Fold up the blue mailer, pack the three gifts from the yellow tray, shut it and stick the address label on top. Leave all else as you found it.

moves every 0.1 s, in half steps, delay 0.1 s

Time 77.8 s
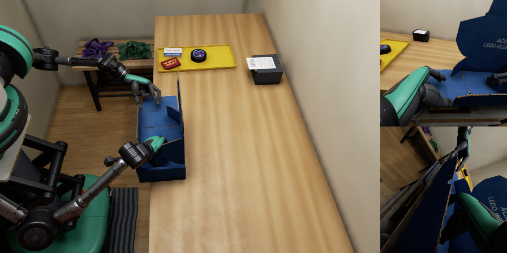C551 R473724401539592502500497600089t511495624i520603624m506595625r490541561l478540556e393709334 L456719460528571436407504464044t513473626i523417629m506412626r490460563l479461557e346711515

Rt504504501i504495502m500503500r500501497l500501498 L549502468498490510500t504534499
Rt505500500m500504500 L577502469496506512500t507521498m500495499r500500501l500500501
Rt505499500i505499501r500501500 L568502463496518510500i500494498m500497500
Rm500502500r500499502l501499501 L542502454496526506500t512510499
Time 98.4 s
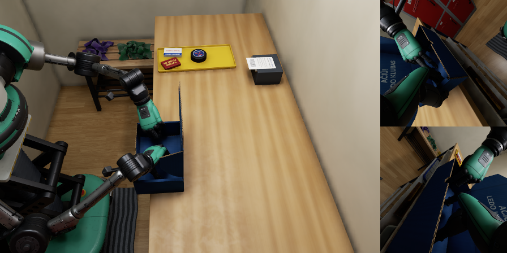C551 R474724391539592502505496600089t515494625i523596627m506600626r490540566l479539559e390709328 L468718429534590526487477596005t516460622i522440623m506440622r490457556l478458550e397696495

Rt503500500i508508496 L504500490498500500500
Rt502500500i508508496 Li499512495
Ri507509495 Lt504471484i499510496m500508496
Ri507510494 L504498492t502478490i500506498m500504498
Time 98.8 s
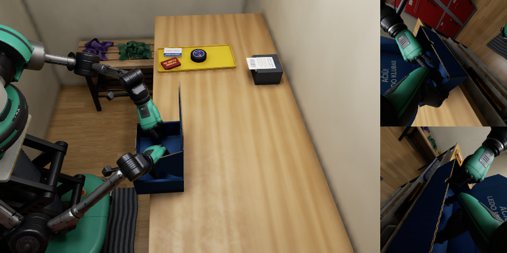C551 R474724391539592501504497600092t515494624i525601626m506600626r490540566l479539559e390709328 L468718429534590526487477596005t516460622i522440623m506440622r490457556l478458550e397696495

Ri507509494 L506496494498500500500t501486494i500502499m500500499
Rt503501500i506505496 L506494494490500498500t501490497i500501500m499499500
Ri505501500 L506496494482500497500t500494498i500501500m499499500
Rt504502501i503497502 L506506494484500497500t499496499i499500500m500499501
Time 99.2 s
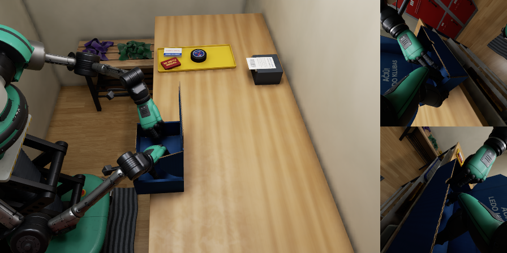C551 R474724391538592500505498600096t514492624i527610620m506600626r490540566l479539559e391708328 L468718429534591522487481597007t517460622i523439623m506438622r490457556l478458550e395697497

Ri502494503 L504518494490500498500t499494499i500502500m500501501
Rt505502501i501491504 L504528494m500500501
Ri501489505 L504536496t500492498i501500501m500499501
Rt506503501i500487505 L504536498i500498501
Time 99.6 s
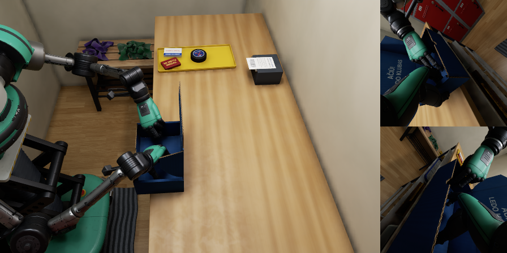C551 R474725392539592500504498600096t513492624i527611621m506600626r490540566l479539559e391708328 L468719428537592516486488598009t516464624i523440624m506438623r490456554l478458550e394699497

Ri500485505
Rt507503501i500483505 L502532500t501491497r500500502
Rt508504501i500481505
R506504500500500502500i499479506 L506504500500500502500
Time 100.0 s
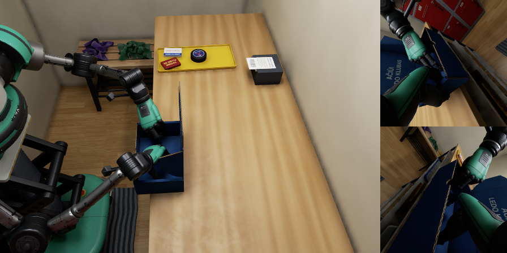C551 R473725392539592501503497600096t513491624i526610622m506600626r490540566l479539559e391709328 L468719428537591516486488598012t515464624i523438625m506437624r490457554l478458550e394699497

Rt509505502i499478506
R506508498i499482504 L508506498
Rt504505501
Rt502504501
